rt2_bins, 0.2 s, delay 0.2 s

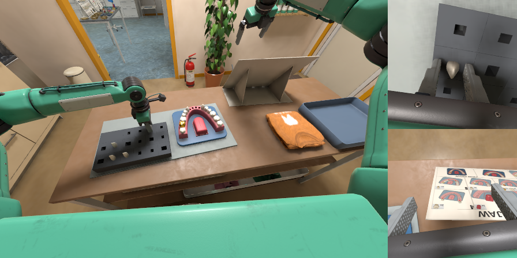R 821 -307 341, 42 -4 -91, 23 -96 15, 110. L 542 183 66, 1 0 -100, -98 -18 -1, 33. Base. Camera 132 -5 547, 62 -4 -78, -6 -100 0

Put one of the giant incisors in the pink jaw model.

0 128 128 128 128 128 128 0 128 128 128 128 128 128 254 128 128 128
